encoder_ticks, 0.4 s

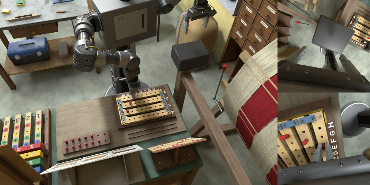R joints 103 19 -113 118 -68 3 108, 443 -136 67, 0 0 -100, -98 19 0, 12. L joints 156 32 -123 115 -76 51 161, 409 264 395, 0 0 -100, -2 -100 0, 110. Torso joints 681. Base. Camera 1230 -436 1129, -58 25 -78, 42 91 -2
3223,2261,762,3388,1279,2077,3279,12,3821,2416,646,3353,1187,2628,3885,110,681,0,0,2048

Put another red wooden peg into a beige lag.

3222,2261,761,3388,1279,2076,3279,25,3822,2416,646,3353,1187,2628,3884,110,681,0,0,2048
